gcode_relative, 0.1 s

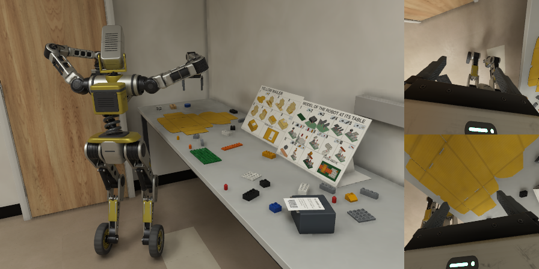R 343 -413 241, 0 0 -100, 0 -100 0, 110. L 342 215 267, 0 0 -100, 0 -100 0, 110. Base. Camera -1824 -751 644, 94 13 -32, 12 -99 -4

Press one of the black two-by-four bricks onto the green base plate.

M100 (base) 17.8 -0.1 -0.2
